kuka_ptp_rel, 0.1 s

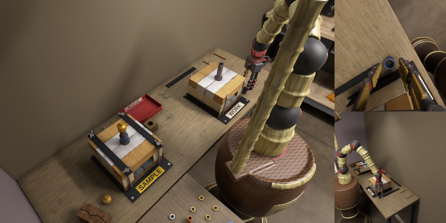R joints 30 9 41 99 1 31 -113, 452 -238 68, 0 1 -100, -99 12 0, 50. Torso joints 276. Base. Camera -327 612 981, 62 -26 -74, -39 -92 0

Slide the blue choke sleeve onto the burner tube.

PTP_REL {A1 -0.20, A2 0.06, A3 -0.06, A4 -0.09, A5 0.00, A6 0.08, A7 0.20}
